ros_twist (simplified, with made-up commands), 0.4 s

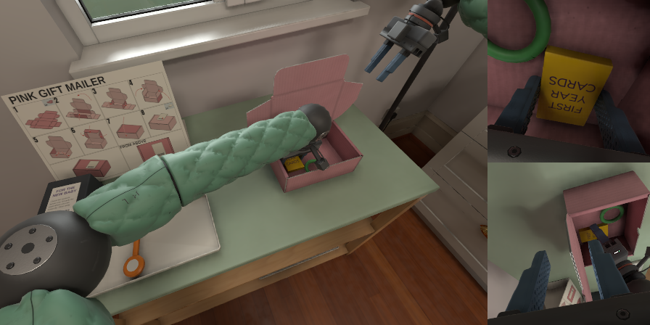R 943 -304 226, -6 50 -87, -100 -5 4, 40. L 867 -55 19, 26 2 -97, -6 100 0, 55. Base. Camera 482 161 579, 59 -9 -80, -23 -97 -6

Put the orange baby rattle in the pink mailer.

right_twist: {linear: {x: 0.000, y: 0.000, z: 0.000}, angular: {x: 0.00, y: 0.00, z: 0.00}}
right_gripper: {position: 0.040}
left_twist: {linear: {x: -0.001, y: -0.001, z: 0.019}, angular: {x: 0.00, y: 0.00, z: 0.00}}
left_gripper: {position: 0.066}
cmd_vel: {linear: {x: 0.000, y: 0.000}, angular: {z: 0.000}}
